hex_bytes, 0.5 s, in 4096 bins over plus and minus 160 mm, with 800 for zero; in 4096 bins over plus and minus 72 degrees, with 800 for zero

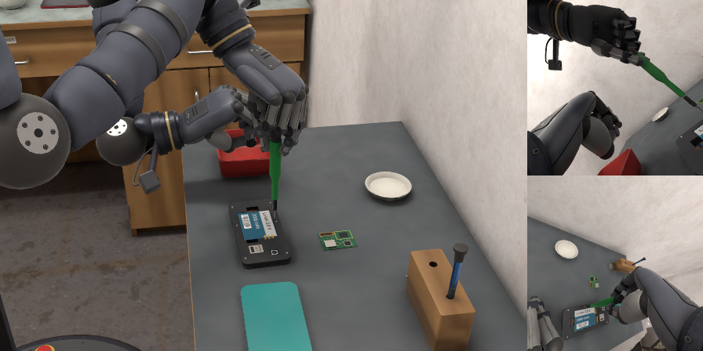R 14 471 780, -4 99 -14, 90 -3 -44, 3, tips 14 34 124, 16 59 125, 6 45 63, -10 43 56, -22 42 50. L 8 526 901, 83 49 25, -51 86 2, 0, tips 21 -44 80, 18 -48 125, 6 -43 74, -10 -40 67, -22 -39 60. Base. Camera 1489, 0 56 83, 100 1 0

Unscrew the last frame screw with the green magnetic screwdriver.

7F38007C08097FC7FFFFF800800800800800800800800800800800800800800800800800800800800800FFF800800800800800800800800800800800800800800800800800800
